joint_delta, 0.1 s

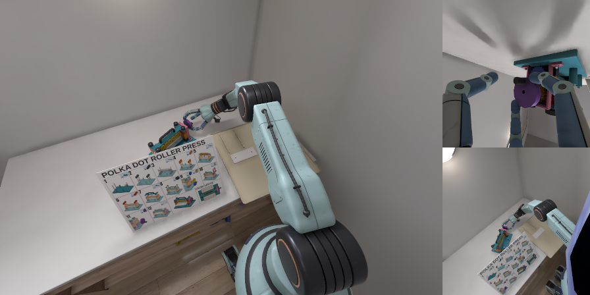R joints 13 66 61 72 64 165, 688 45 74, 32 79 -52, -78 53 32, 62, tips 0 -43 146, 32 16 149, -33 17 148. Torso joints 290. Base. Head -26 54. Camera 37 178 732, 52 -25 -81, -44 -90 0

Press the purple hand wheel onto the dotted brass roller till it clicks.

R500500502498504507485t500500500i495500499m505499499 B500500500
